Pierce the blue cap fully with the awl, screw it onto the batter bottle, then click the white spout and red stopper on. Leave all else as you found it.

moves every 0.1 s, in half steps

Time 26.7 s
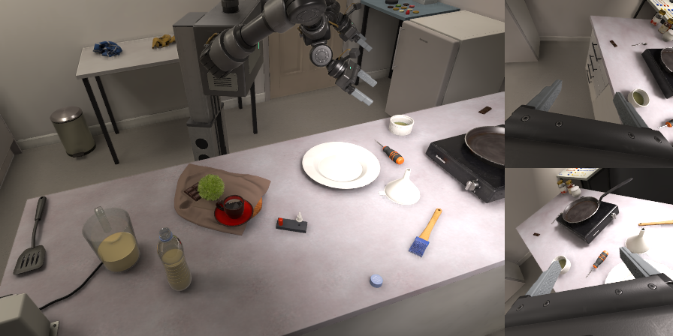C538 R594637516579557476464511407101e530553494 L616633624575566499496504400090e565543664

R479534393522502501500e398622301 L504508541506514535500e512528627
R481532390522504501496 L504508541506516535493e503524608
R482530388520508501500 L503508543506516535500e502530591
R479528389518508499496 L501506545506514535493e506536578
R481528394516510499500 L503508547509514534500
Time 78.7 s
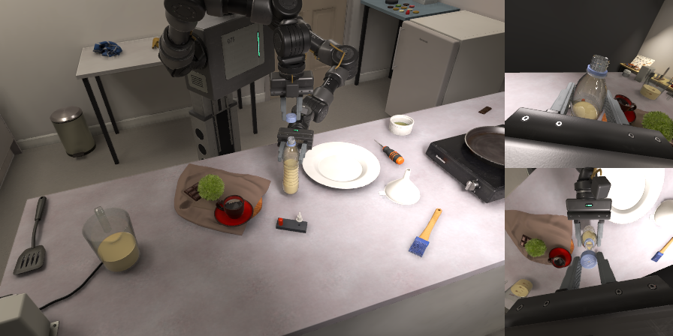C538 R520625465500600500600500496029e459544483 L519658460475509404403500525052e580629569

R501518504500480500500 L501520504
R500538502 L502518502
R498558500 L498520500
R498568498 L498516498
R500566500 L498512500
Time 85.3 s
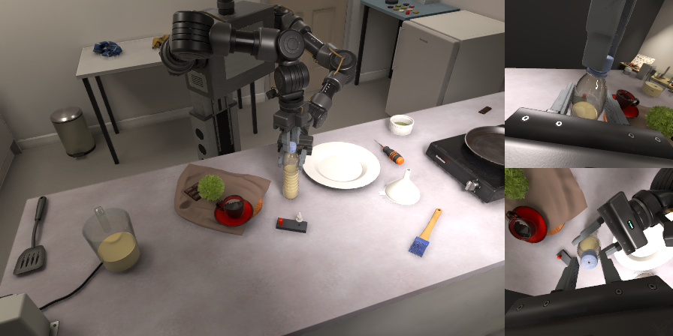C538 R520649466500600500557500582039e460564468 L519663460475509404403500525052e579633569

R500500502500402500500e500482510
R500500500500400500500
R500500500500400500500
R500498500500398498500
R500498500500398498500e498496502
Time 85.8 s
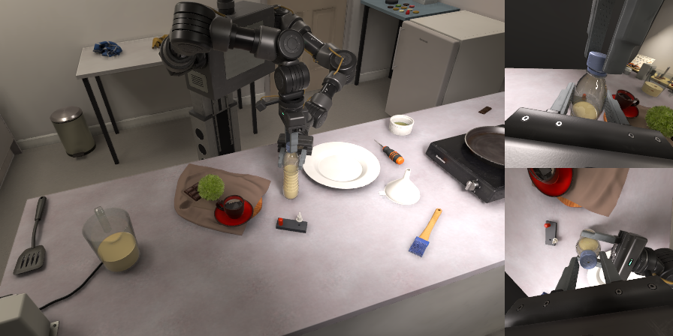C538 R521649466500600500472500596039e461560470 L519663460475509404403499525052e579633569

R498500500500400500500
R498500502500400500500e502502500
R500500502500400500500
R500500500500398500500
R500500500500400500500e500504498
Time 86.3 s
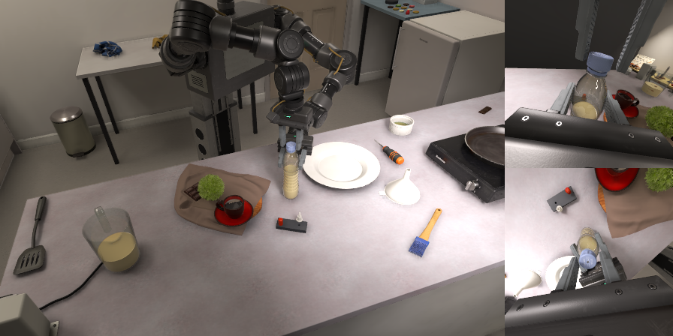C538 R520649466500600501407499538039e461559471 L519663460475509404403499525052e579633569

R500498502500400498500
R500500500500400498500
R500500500498414500500e500502498
R502500502498432500500
R500500500500460500500
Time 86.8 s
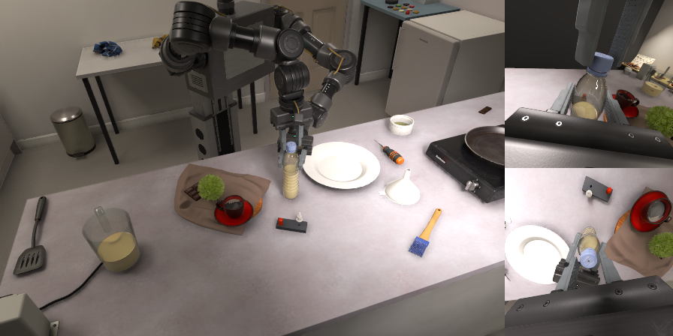C538 R521649466500600500408500461039e461560470 L519663460475509404403500525052e579633569

hold
hold
R500498500500502500488
hold
hold
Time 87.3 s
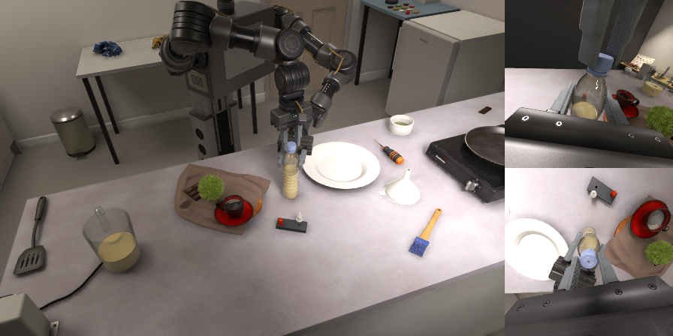C538 R521649466500600501410500456029e461560471 L519663460475509404403500525052e579633569

R500500502
R500500502500504500500
R500500502500526500500
R500502500500552500496
R500502500500578500500
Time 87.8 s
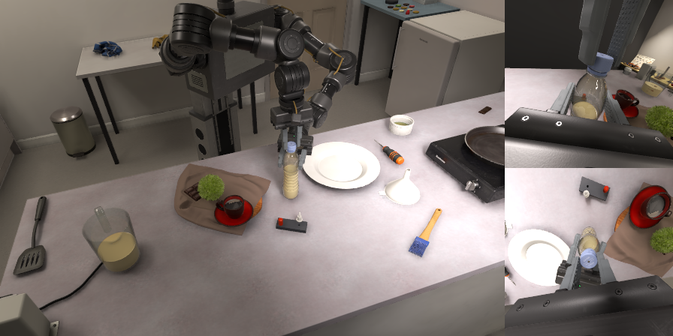C538 R521649466500600500402500479029e461561470 L519663460475509404403500525052e579633569

R500502500500592500500
R500502500500600500500
R500502500500602500500
R500504500500602500500e500500500
R498504500500602500500
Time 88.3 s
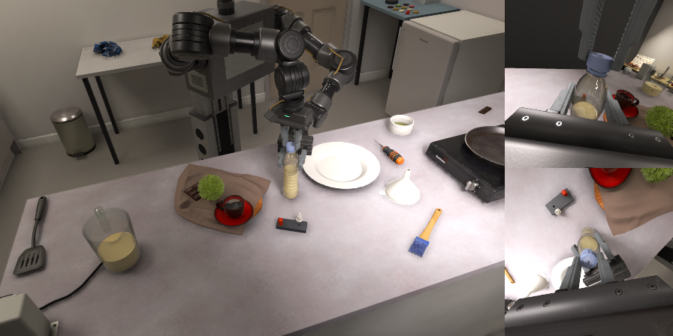C538 R521649466500600501416500555029e460565468 L519663460475509404403500525052e579633569

R498504502500600502500e500504498
R498504500500602502500e502498502
R500504500502602500500
R498506500500600500500e501506496
R498506500500594502500e502500500
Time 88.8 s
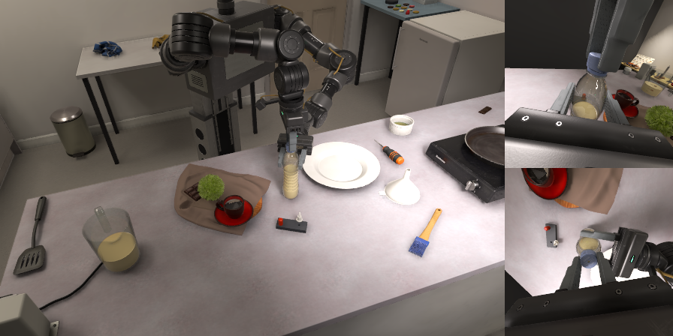C538 R521649466501600500497500600029e460565467 L519663461474509404403500526052e579633569

R498506500502584502500e503494505
R498506500502568502500
R500506502502552500500 L502500498
R500506500500534500500
hold
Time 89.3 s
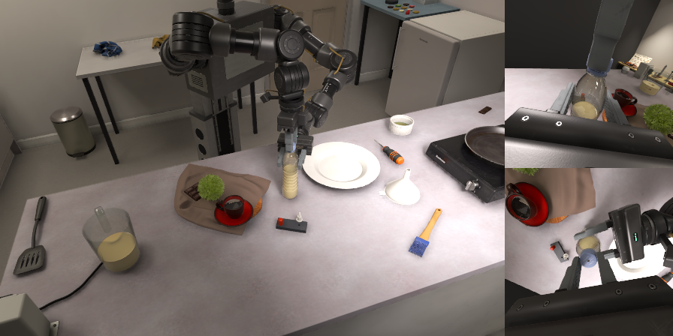C538 R521649466501600500539500592030e460565468 L519663461472509404404500528052e579633570

hold
R498506502502506500500
hold
R500504502502504500500
R500502500500500500500
R500500500500500500512
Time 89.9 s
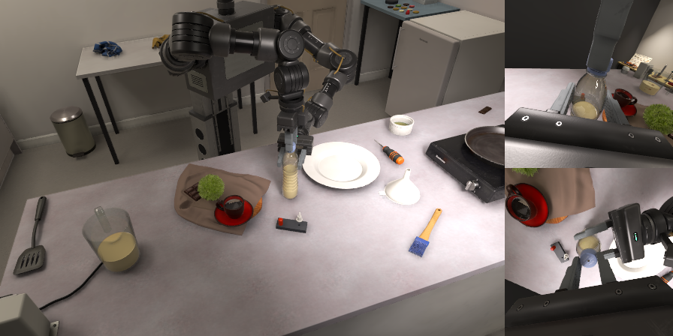C538 R521649466501600499540500592029e460565468 L519663461472509404404500528052e579633570

R500500502500500500500
hold
hold
R500492500
R500482500
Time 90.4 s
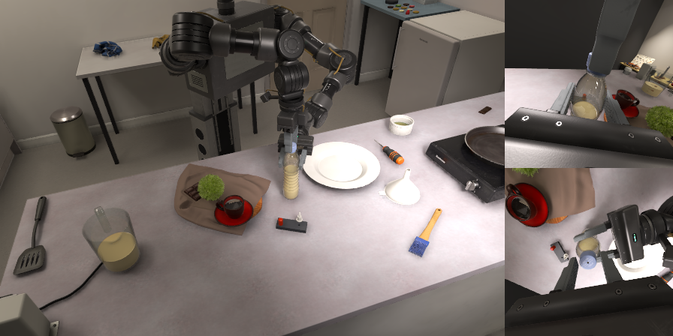C538 R521649466501600499540500592041e460565468 L519663460474509404403500526052e579633569

R503466492
R507450479e506460525
R516456452e520462529
R523488423e535492520
R521528404500500500497
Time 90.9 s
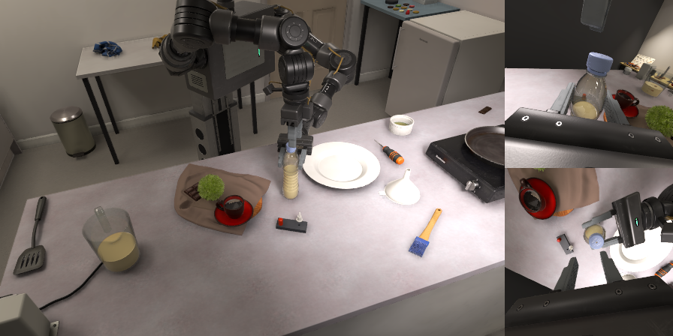C538 R524641457501600499540500592041e463559472 L519663461475509404403500525052e578633569

R513560403
R507580418500500500500
R500594435
R495604453e517582472
R494612465e509594469
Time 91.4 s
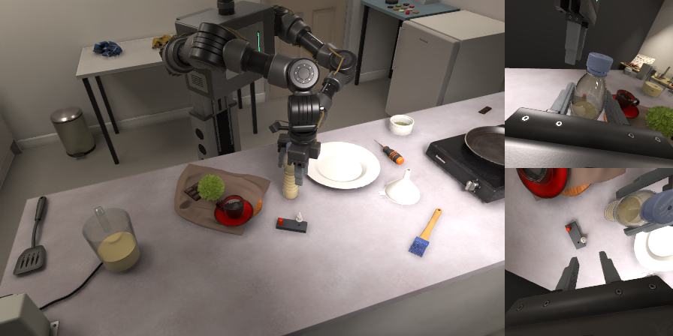C538 R525661437500600500540500592038e472575468 L519663460475509404403500525052e579633569

R494610477
R494600487500500500497
R497576495
R500550500e501546492
R502526500
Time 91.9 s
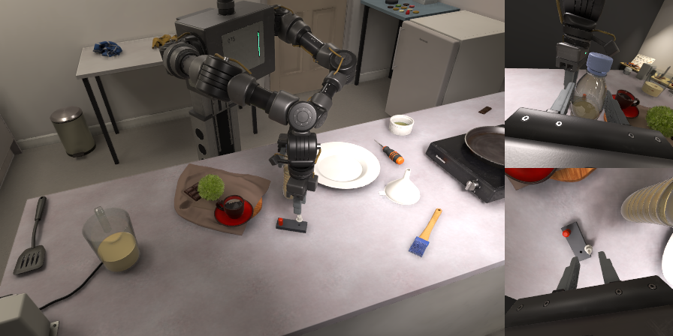C538 R524683434500600500539500592035e473592464 L519663460475509404403500525052e579633569

R498512500
hold
hold
hold
hold
R500508500
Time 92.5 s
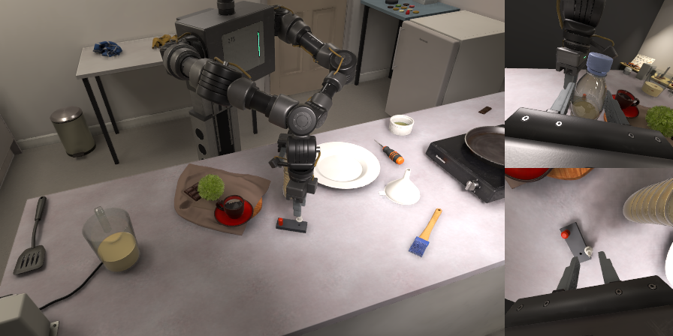C538 R524684434500600500540500592035e473594464 L519663460475509404403500525052e579633569

R498518500
R498530500
R498534500
R500532502
R500524500
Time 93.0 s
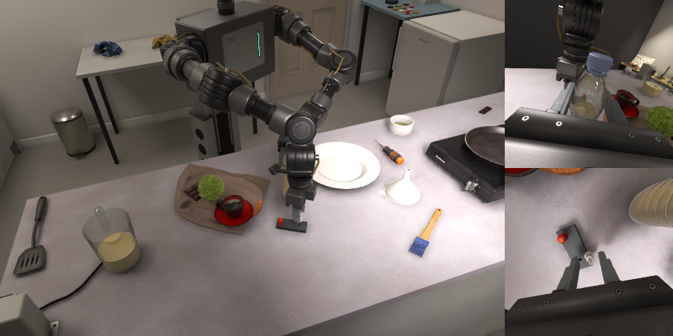C538 R524691434500600500540500592035e474599463 L519663460475509404403500525052e579633569

R500512500
hold
hold
R500500500500500500464
hold
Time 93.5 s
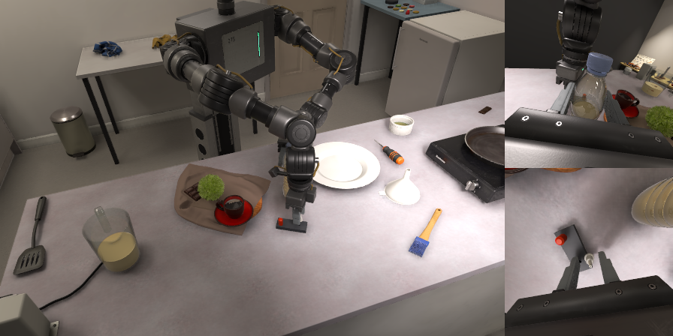C538 R524693434500600500540500592035e474600463 L519663460475509404403500525052e579633569

hold
hold
hold
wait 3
R500490500
R500478500
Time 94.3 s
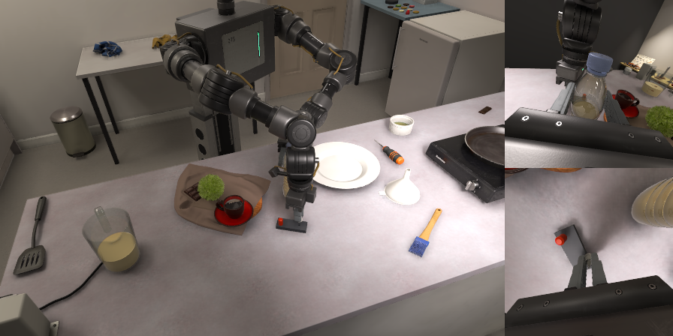C538 R524692434500600500539500592011e474600463 L519663460475509404403500525052e579633569

R500456502
R499438504
R499416506
R496402512e487432506
R495396517e482424509
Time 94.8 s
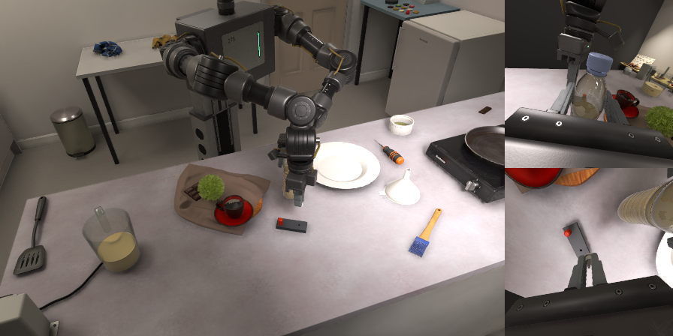C538 R524675435500600500540500592011e471588464 L519663460475509404403500525052e579633569

R494396523
R493400529e481428515
R492402535e481424519
R491404541e480422525
R492406549e481422529
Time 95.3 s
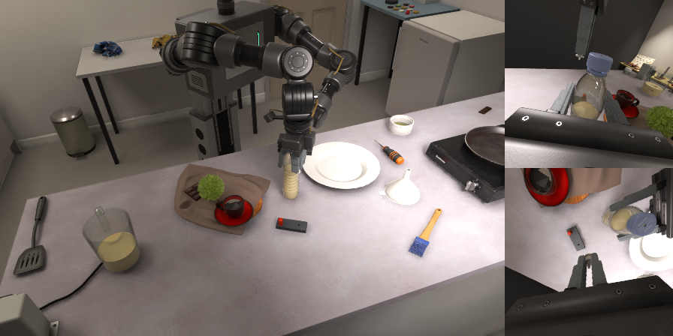C538 R522652442500600500540500592011e465569468 L519663460475509404403500525052e579633569

R493412558e480424533
R494422564e480430533
R496444576e480448525
R497470583
R500512565
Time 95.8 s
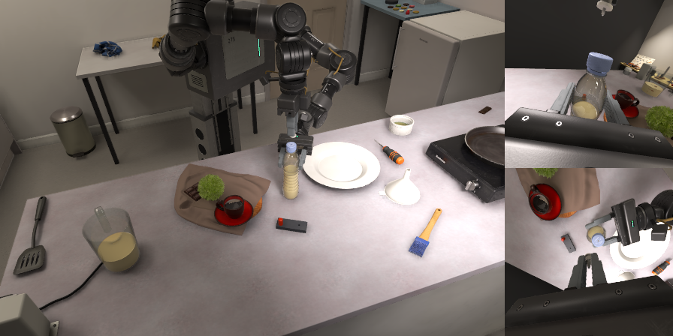C538 R521632461500600500540500592011e460553474 L519663460475509404403500525052e579633569

R500542538
R501548516
R501534504
R500516500
hold
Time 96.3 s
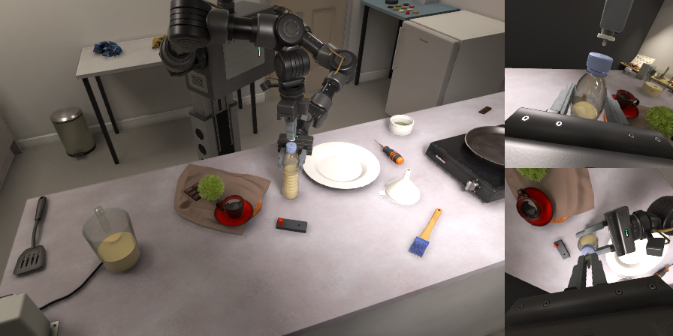C538 R521641466500600500540500592011e460558471 L519663460475509404403500525052e579633569

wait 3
R500500500
hold
hold
R500504500
R500510500
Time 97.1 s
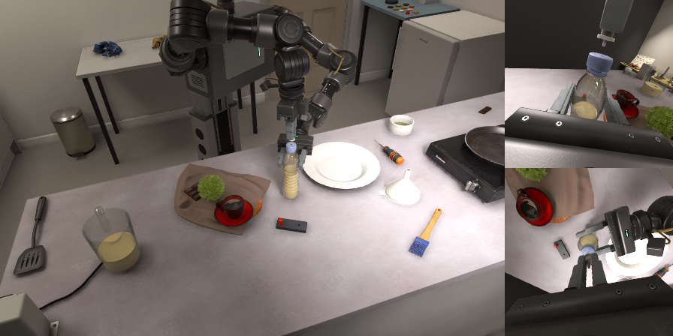C538 R521641466500600500540500592011e459558471 L519663460475509404403500525052e579633569

R500514500
R500514500
R500512502
R500510502
hold
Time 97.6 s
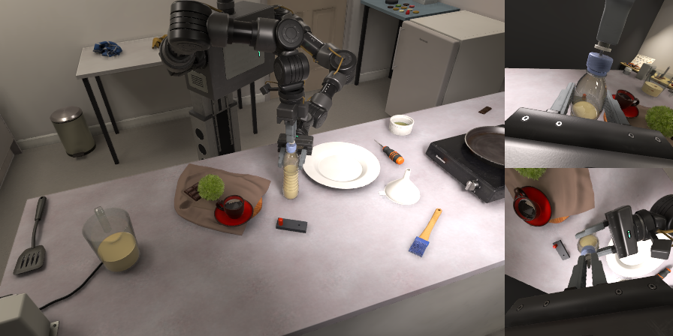C538 R521643466500600500540500592011e460560470 L519663460475509404403500525052e579633569

hold
hold
R498500500
R498494500
R500492500
hold
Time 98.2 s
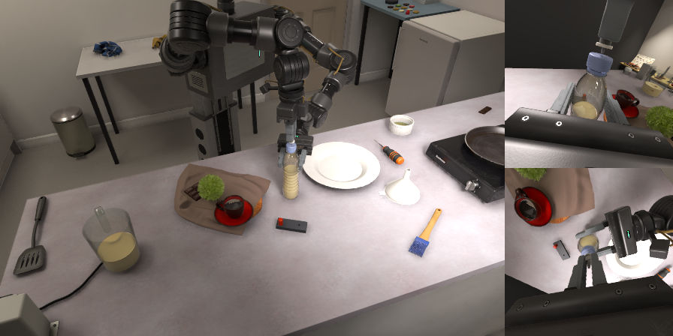C538 R520642466500600500540500592011e459559471 L519663460475509404403500525052e579633569

hold
hold
hold
R500504498
R498506498
R498510498
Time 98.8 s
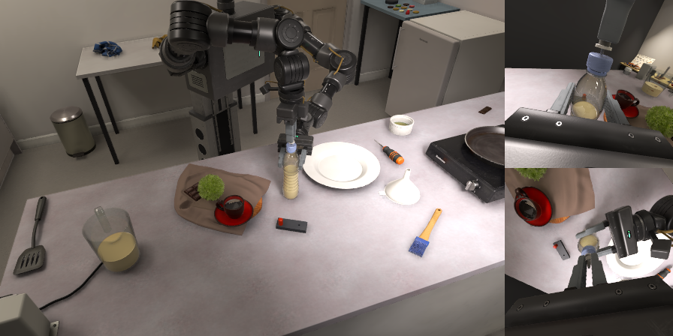C538 R520643465500600500540500592011e460559470 L519663460475509404403500525052e579633569

R500510500
hold
R500502500
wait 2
R500506500
R500510500
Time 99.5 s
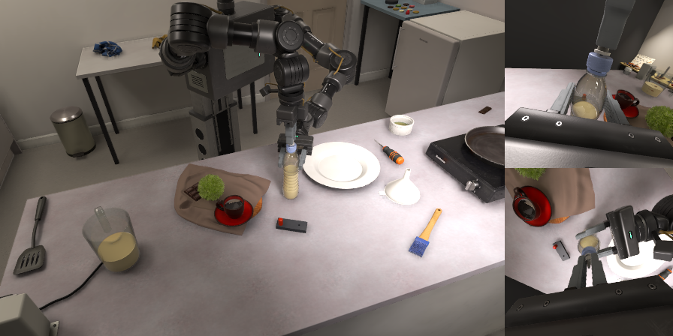C538 R520645465500600500540500592011e460561470 L519663460475509404403500525052e579633569

R500514500
R500522500e504504499
R500528500e505508497
R500532500
R500534498
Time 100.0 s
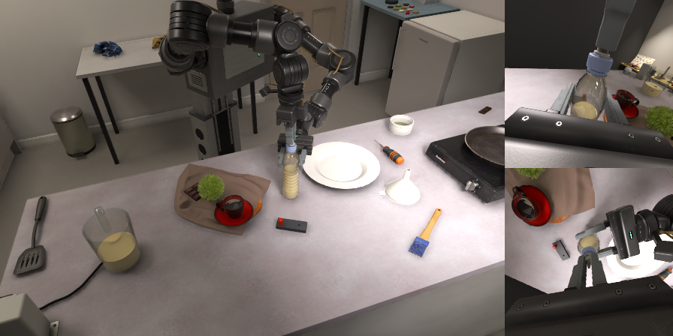C538 R520645466501600499540500592011e460560470 L519663461475509404403500525052e578633569

hold
hold
hold
R500522498
R500514498
R500504498
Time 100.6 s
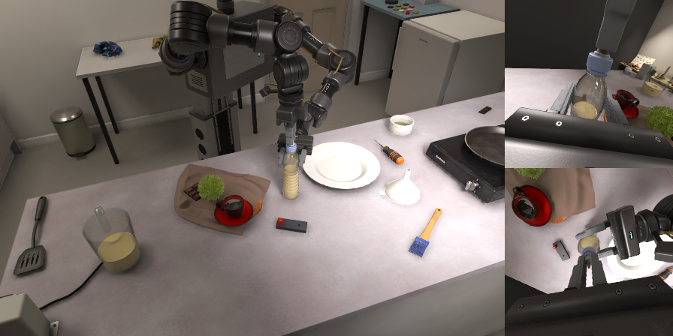C538 R520645466501600499540500592011e460560470 L519663460475509404403500525052e578633569

R500496498
R500494500
hold
hold
L500500502
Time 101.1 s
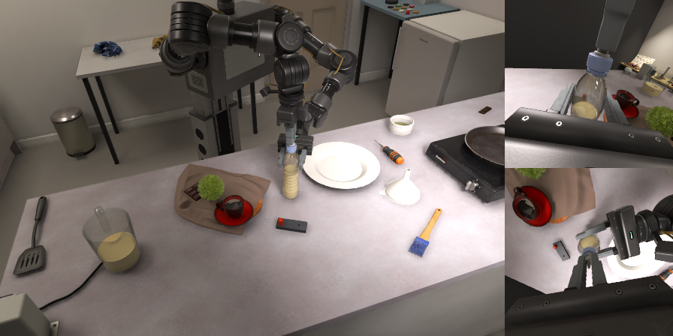C538 R520645465500600500540500592011e460560470 L519663460475509404403499525052e579633569

hold
hold
hold
R500500500
R500502500500500500519
hold
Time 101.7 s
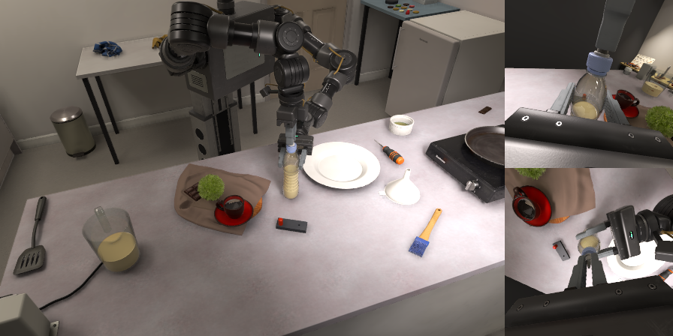C538 R520645465500600500540500592012e460560470 L519663460475509404403500525052e579633569

hold
hold
R500500502
R500492502
R500478500
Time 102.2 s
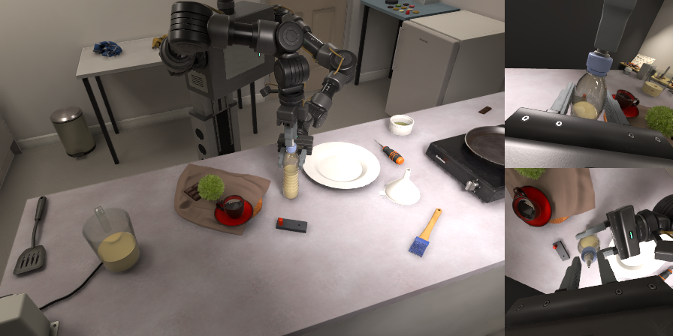C538 R520645465500600500540500592030e460560470 L519663460475509404403500525052e579633569

R500458500
R497442495
R491444468
R481462440500500500503
R474500419e491502494
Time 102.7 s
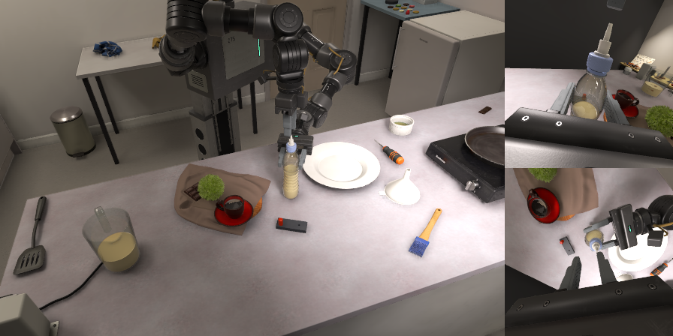C538 R519633460500600500540500592030e458554473 L519663461475509404403500525052e579633569

R473534413
R474562419
R479578428
R482586438
R484590449
